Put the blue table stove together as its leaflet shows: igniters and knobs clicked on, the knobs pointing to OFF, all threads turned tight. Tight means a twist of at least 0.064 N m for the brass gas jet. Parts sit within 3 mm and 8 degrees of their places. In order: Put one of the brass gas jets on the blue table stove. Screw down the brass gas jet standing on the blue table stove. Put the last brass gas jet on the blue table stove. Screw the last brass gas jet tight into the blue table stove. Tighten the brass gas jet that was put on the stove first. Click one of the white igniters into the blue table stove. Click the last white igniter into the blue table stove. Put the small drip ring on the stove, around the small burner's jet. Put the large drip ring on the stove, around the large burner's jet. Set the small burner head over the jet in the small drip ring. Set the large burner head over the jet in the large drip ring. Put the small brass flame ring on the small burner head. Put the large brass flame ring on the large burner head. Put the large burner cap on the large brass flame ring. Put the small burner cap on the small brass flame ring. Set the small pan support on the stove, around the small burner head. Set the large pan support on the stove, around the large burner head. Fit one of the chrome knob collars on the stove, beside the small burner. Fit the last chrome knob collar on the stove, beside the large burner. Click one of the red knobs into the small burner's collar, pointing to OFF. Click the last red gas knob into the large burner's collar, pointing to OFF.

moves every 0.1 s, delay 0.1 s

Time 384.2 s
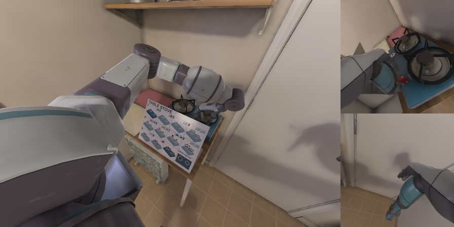C542 R661611292500600500570500571119t521486652i530630654m506630654e647555156 L552632380496600497577501437038t522471653i530413655m506413654e471541380 E545542

L500500500500500500500
hold
hold
Lt500506502i499491502m500507496
Lt499520503i496477503m501522480
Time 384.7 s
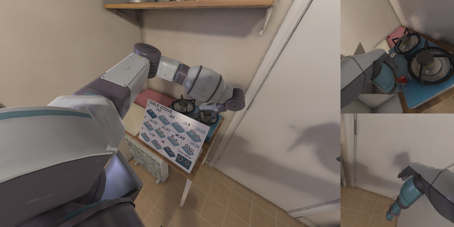C542 R661610291500600500570500571119t521486652i530630654m506630654e647555156 L553632380496600497577501437040t521473654i530410655m506415654e472541380 E545542

Lt500531501i494470501m502532456
Lt500532497i493473497m502523448
Lt500523496i495481495m501509467
Lt500512497m501500484
Lm500500494
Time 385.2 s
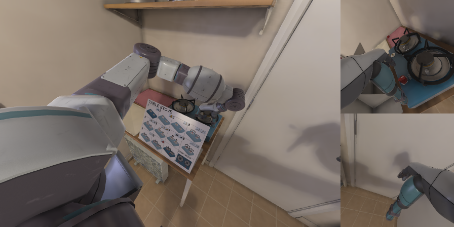C542 R661610291500600500570500571119t521486652i530630654m506630654e647555156 L553632380496600497577501437081t521511653i522374654m508446598e472541380 E545542

Lm500500496
hold
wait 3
L488500508500502501500t500495501i500501500
L476500517500505501500t500491501i500505501
L463500526500508501500t500489501i500507501
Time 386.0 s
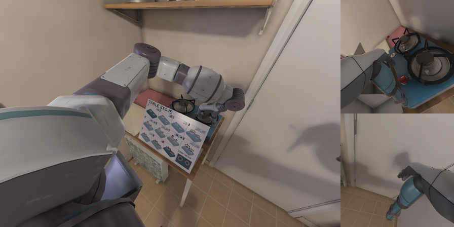C542 R661610291500600500570500571119t521486652i530630654m506630654e647555156 L551632380496600497577502436082t521512652i522374654m508446593e470541380 E545542

L457500530500509502500t500489500i500506499e454493502
L454500531500510502500t500489500i500505498e451492500
L455500531500511502500t500489500i500504498e450493498
L455500532500512503500t500490500i499505499e448496496
L455500532500512503500t500489500i499508500e448497493
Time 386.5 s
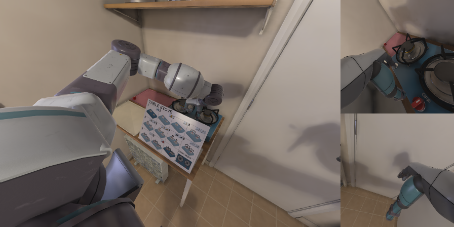C542 R661610291500600501570500571119t521486652i530630654m506630654e647555155 L528632396492600498563503423055t521493653i522388655m508446593e442537380 E545542

L454500532500513503500t500489500i500510500e447499491
L454499532500513502500t500490500i500511500e447499488
L453501531500513503500t500491500i500510500e447502486
R500499500 L454499532500513503500t500492500i500510500e448503484
L454500531500514503500t500503500i500501500e450505482
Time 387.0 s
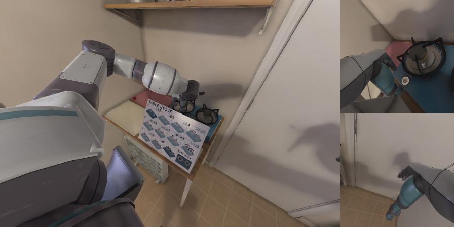C542 R661610292500600501570499571119t521486652i530630654m506630654e647555155 L505632413486599499544505410032t521477653i521403655m508446593e416537374 E545542

L454502531500514503500t501495499i501508499m500500498
L455499532500514502500t500501500i500501500m500499500
L454500531500514502500t500497500i500504500
L453501531500515502500t500497500i500504500m500500501
L453500532500515503500t501485497i502516497m500500497
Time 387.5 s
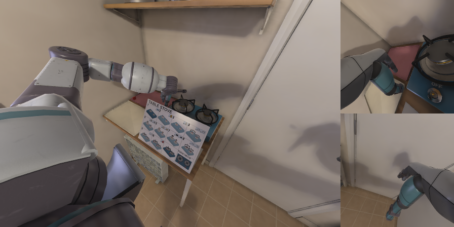C542 R661610291500600501570500571119t521486652i530630654m506630654e647555155 L484632426482598501523506403028t521475653i522408654m508446592e397541365 E545542

L454500532500515503500t500499500i500501500m500500501
L454501532500514502500t500496500i500503500m500500501
L455502533500514502500t499506502i499494502m500500502
L456504534500514502500
L457506535500514502500
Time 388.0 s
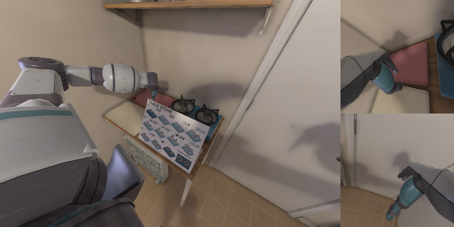C542 R661610291500600501570500571119t521486652i530630654m506630654e647555155 L459632445477597506494505400020t521470653i522413655m508446592e378546351 E545542

L458508536500514502500t500502500
L459509537500514502500
L460511537500514502500
L461511538501513502500
L462512538501513502500
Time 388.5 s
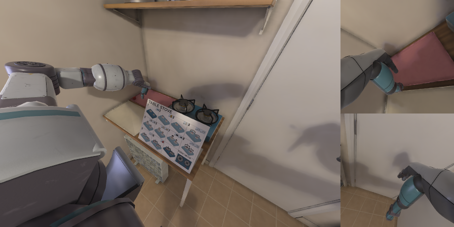C542 R661610291500600500570500571119t521486652i530630654m506630654e647555155 L439636461475596510472503404023t521473653i522412655m508446593e374547348 E545542

L462512538500512502500
L462512538500512502500
L464511536500511502500
L466510534500510501500
L469509531500508501500
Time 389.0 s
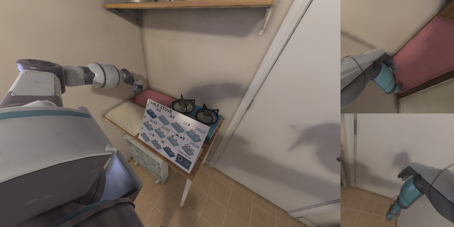C542 R661610291500600500570500571119t521486652i530630654m506630654e647555155 L418643481474595516450501413023t521473653i522412655m508446593e381547354 E545542

L471508529501507502500
L478507524501506502500
L483506518501505501500
L490503511e513503509
hold
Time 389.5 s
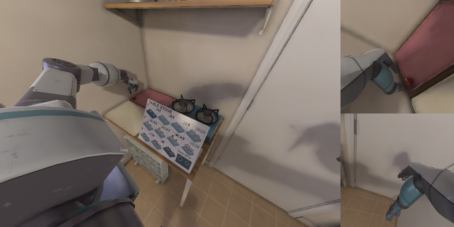C542 R661610291500600500570500571119t521486652i530630654m506630654e647555155 L406646493474595519441500419023t521473653i522412655m508446593e391550361 E545542

hold
hold
hold
hold
L500510500500498500500
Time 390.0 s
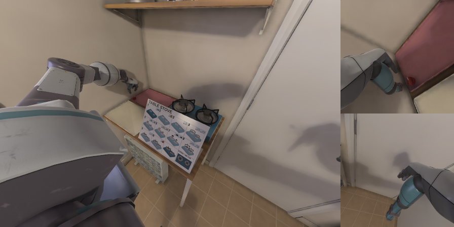C542 R661610291500600500570500571119t521486652i530630654m506630654e647555156 L406646494474595519441500419023t521473653i522412655m508446593e392550362 E545542

L500520500499496500500
L500528500499496500500
L500528501500497500500
L500527500500498500500
L500523500
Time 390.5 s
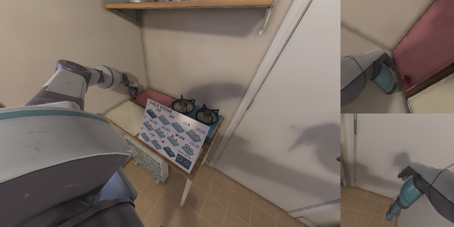C542 R661610291500600500570500571119t521486652i530630654m506630654e647555155 L405656494473595517445500416024t521473653i522412655m508446593e396553364 E545542

L499517500
L500511500
L499505500
hold
L500500500
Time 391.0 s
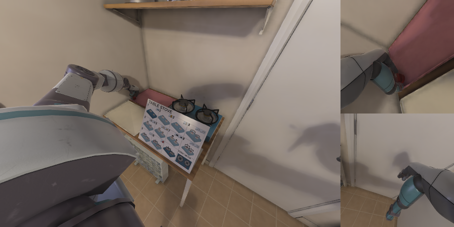C542 R661610291500600500570500571119t521486652i530630654m506630654e647555155 L405664494473595517446500416023t521473653i522412655m508446593e400558365 E545542

Lt500497500i500503500
Lt500494500i500506500
Li501507500
Lt500495500i501507500
Lt500499499i500503499
Lt501494498i501506498m500500498
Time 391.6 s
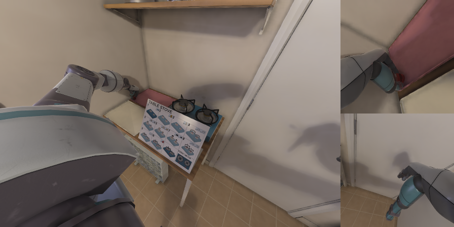C542 R661610291500600500570500571119t521486652i530630654m506630654e647555155 L405664494473595517446500416017t521468654i523417656m508446593e400558365 E545542

Lt501490497i501510497m500501496
Lt501489498
Li501510498m500500496
Lm500500496
Lm500500496
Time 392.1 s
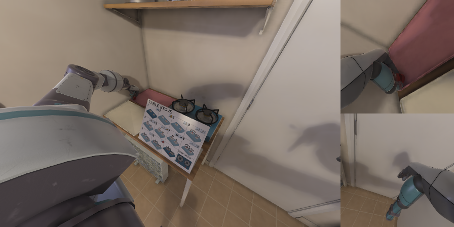C542 R661610291500600500570500571119t521486652i530630654m506630654e647555155 L405664494473595517446500416015t521467653i523418655m508446588e400558365 E545542

Lm500500496
hold
Lm500500496
hold
Lm500499497
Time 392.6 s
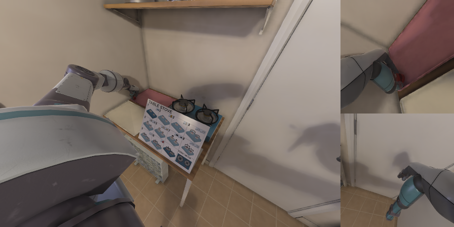C542 R661610291500600500570500571119t521486652i530630654m506630654e647555155 L405664494473595517446500416015t521467653i523418655m509446581e400558365 E545542

L501500500
hold
Lm500499499
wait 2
L504491498500503500500
L510483494500508500500
L521482489500513500500
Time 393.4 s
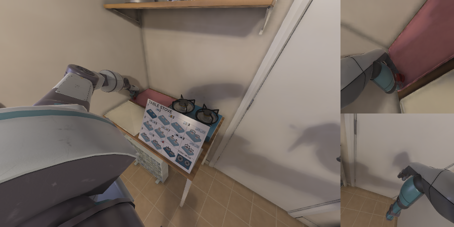C542 R661610291500600500570500571119t521486652i530630654m506630654e647555155 L407662494473595518444500417016t521467653i523418655m509444579e397556364 E545542

L530490483500516500500
L535496482500518500500e489493494
L534498483500519500500
L533499484499519499500
L532501482499519499500
